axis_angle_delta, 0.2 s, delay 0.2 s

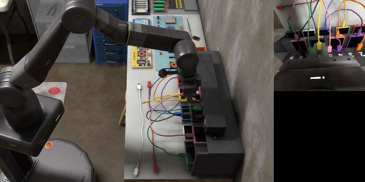R 698 193 203, 15 5 -99, -32 95 0, 15. Camera 757 -610 1158, -21 62 -76, 95 32 0

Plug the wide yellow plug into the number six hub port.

position: 0.8 0.2 -0.7; rotation: 0.25 -0.82 -0.51 0.7; gripper: 0.0
